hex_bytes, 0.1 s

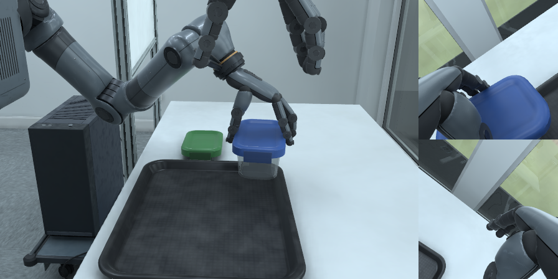R 50 84 471, 0 100 0, 100 0 -7, 96, tips 17 -13 122, 29 106 123, 6 107 125, -18 107 121. L 99 291 770, 2 99 -14, -99 4 14, 96, tips 16 9 123, 29 -104 124, 6 -101 125, -18 -102 121. Camera 1146, 0 36 93, 100 0 0

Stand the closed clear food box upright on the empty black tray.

8008008008008008000008008008008008008008008008008008008008EC8BF81C80A7FF7ED276800800800800800800800800800800800800
